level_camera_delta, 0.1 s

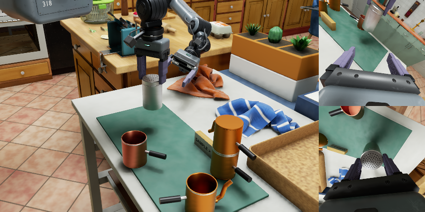R -20 362 860, 0 100 0, -86 0 51, 62. L 52 434 1039, -55 33 -77, -83 -30 47, 94. Base. Camera 1368, 0 47 88, 100 0 0

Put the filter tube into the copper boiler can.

R485492453499486500490 L503470504513504511500 B500500500
